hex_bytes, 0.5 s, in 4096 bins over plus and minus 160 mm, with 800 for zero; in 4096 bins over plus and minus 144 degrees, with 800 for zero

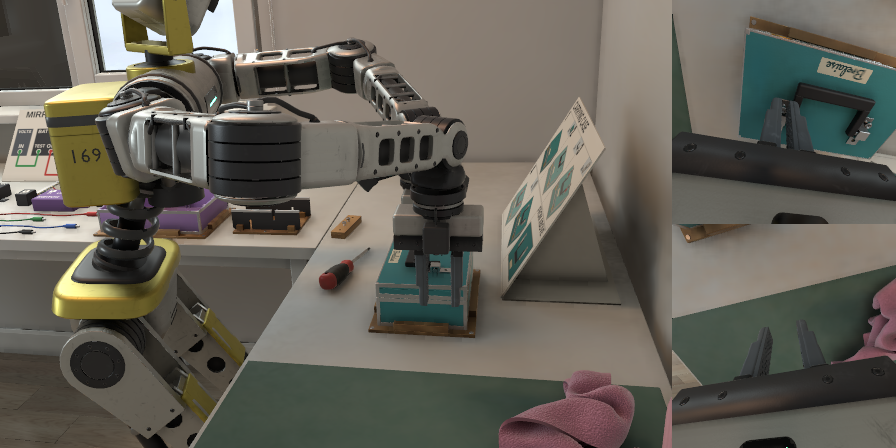R 111 420 849, 0 100 0, 98 0 -22, 30. L 110 447 1045, 0 100 0, 22 0 98, 8. Base. Camera 552, -2 34 94, 100 6 0

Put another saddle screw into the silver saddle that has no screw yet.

800800800800800800B958007F180D800800800F3F800800800
